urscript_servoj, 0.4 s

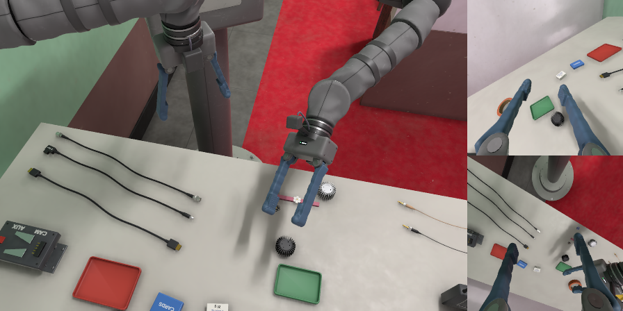R joints 107 38 -87 120 -110 116 -142, 400 -115 296, 0 0 -100, -13 99 0, 124. L joints 83 38 -102 107 23 -31 48, 644 -7 184, 66 -64 -41, -74 -45 -50, 62. Camera 913 -186 820, -55 16 -82, 31 95 -2
servoj([1.8663, 0.6597, -1.5146, 2.1028, -1.9260, 2.0304, -2.4820]) # right
rq_move(0) # right
servoj([1.4466, 0.6678, -1.7803, 1.8636, 0.4089, -0.5393, 0.8338]) # left
rq_move(127) # left

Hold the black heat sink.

servoj([1.3534, 0.6308, -1.7503, 1.8657, 0.6722, -0.8463, 1.2507]) # left
